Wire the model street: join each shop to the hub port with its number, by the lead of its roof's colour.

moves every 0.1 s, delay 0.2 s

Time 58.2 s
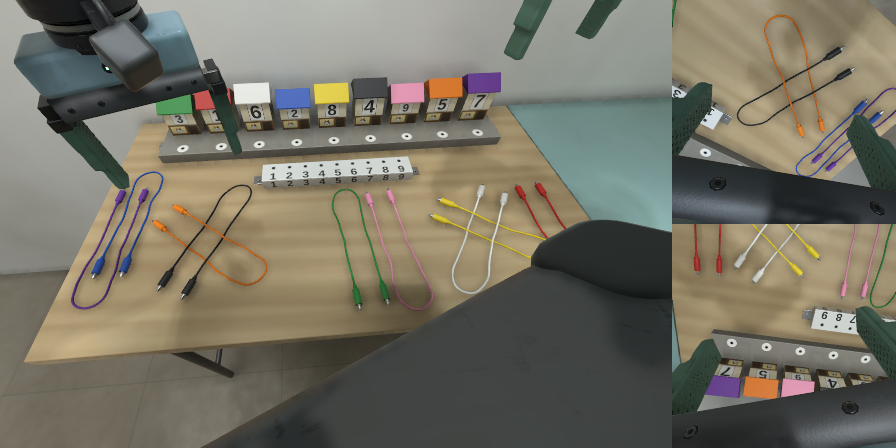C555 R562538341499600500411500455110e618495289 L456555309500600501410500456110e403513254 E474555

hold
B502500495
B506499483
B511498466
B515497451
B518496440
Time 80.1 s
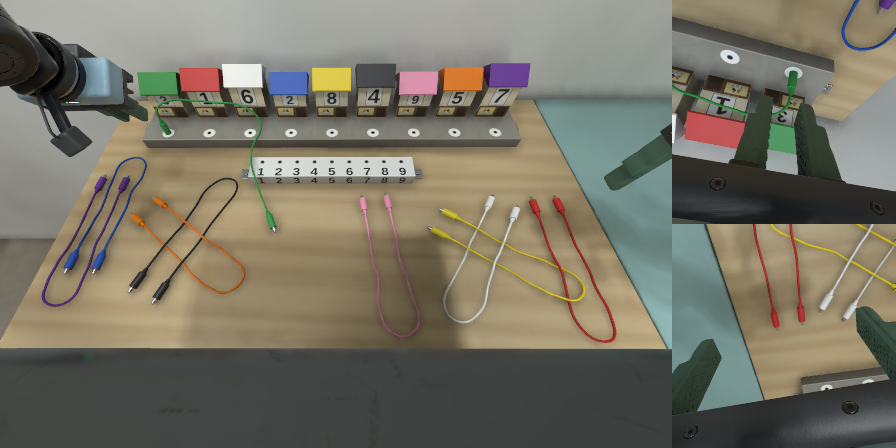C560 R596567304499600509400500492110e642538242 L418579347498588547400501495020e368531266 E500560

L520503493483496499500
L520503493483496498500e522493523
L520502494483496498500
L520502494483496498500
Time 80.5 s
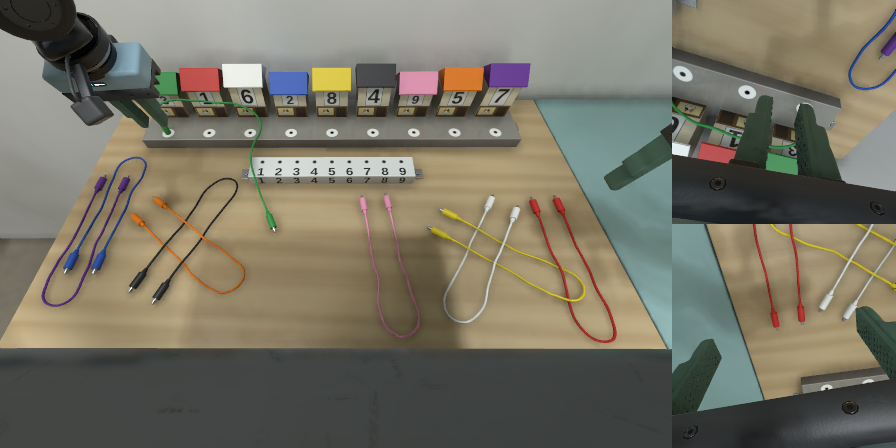C560 R596567304499600509400500492110e642538242 L426580344497597523401500489020e377529276 E500560

L520502493483496497500
L520502493483496497500
L521502493483496497500
L521502493484496497500
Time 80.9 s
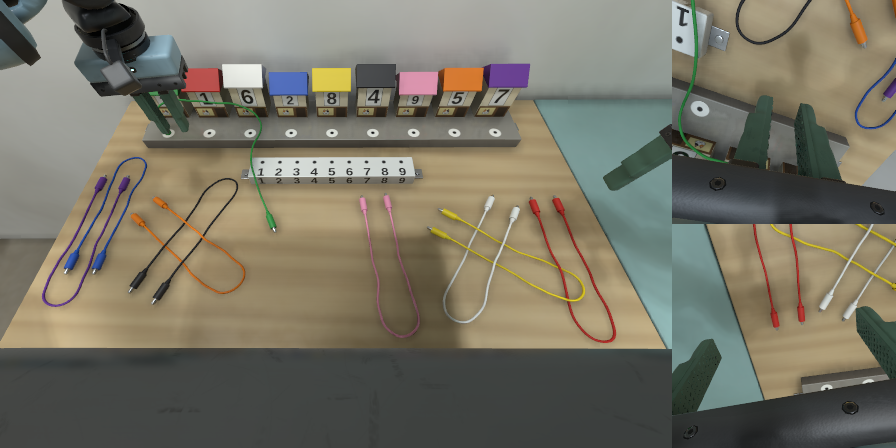C560 R596568304499600509400500492110e642538242 L435581341501600497402500483020e387529285 E500560

L521502493484496496500
L520504494483496496500
L520505494483495496500
L521505494484495496500
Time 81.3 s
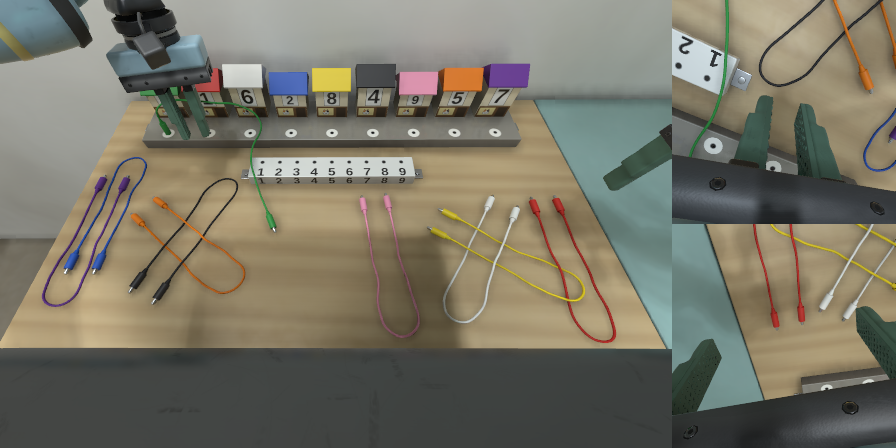C560 R596568304499600509400500492110e642538242 L445583338508595469403500476020e398532291 E500560

L521504494484496495500e525508511
L521504494484496495500
L521504494485496495500
L520508493484496495500
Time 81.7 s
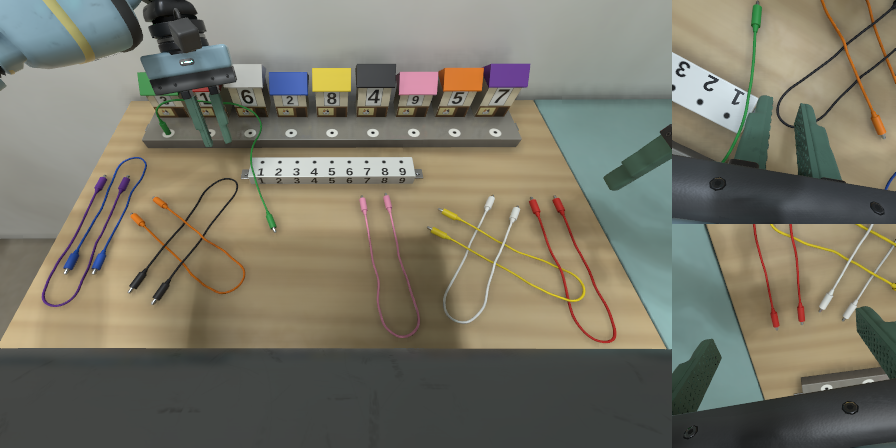C560 R596567304499600509400500492110e642538242 L453584336516585450405500470020e409536296 E500560

L518514492484496495500
L513519492487497495500
L508522492491497496500
L503515495495498498500
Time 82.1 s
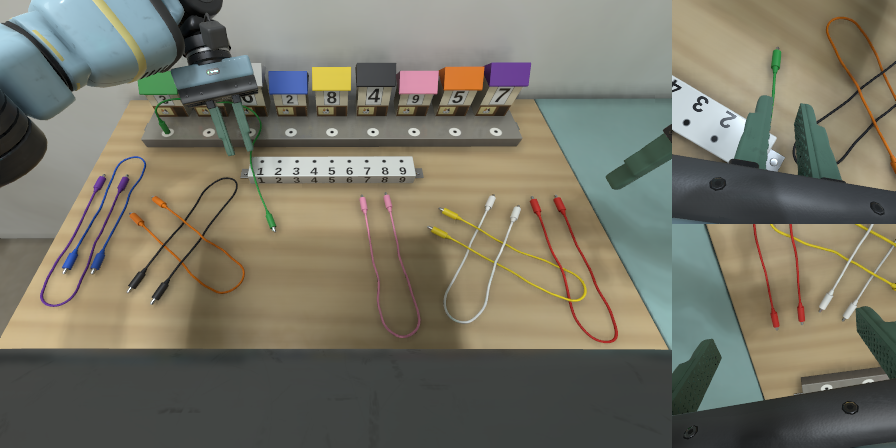C560 R596567304499600509400500492110e642538242 L462588333525570433406500465020e419545299 E500560

L501505498
hold
hold
L503503491500499500504
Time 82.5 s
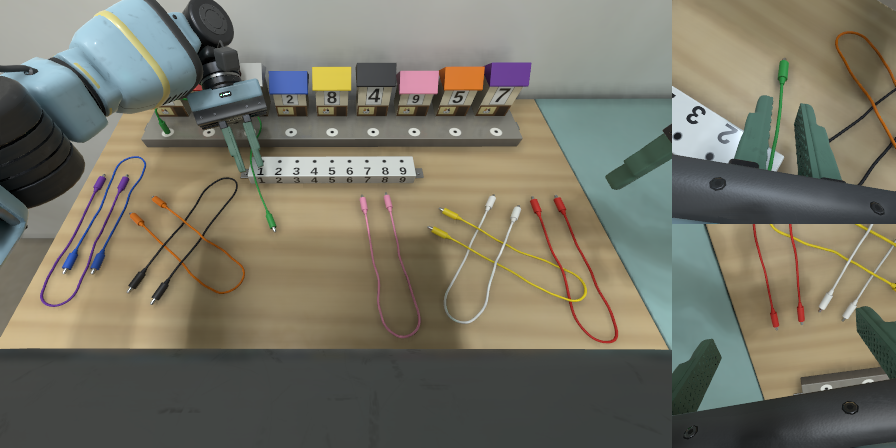C560 R596567304499600509400500492110e642538242 L463593331529564429407500463020e420548298 E500560

L508506481
L510507474500498500500e472503492
L512508471500497500500e473503491
L511514472e478508490
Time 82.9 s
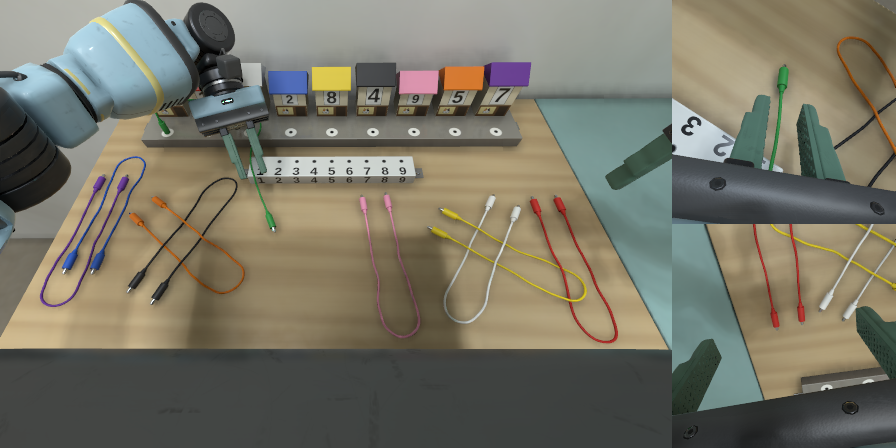C560 R596567304499600509400500492110e642538242 L465595325529564429408500462024e412549296 E500560

L509519477499498499500e486510493
L505521487
L502521495500499500500
L501518499
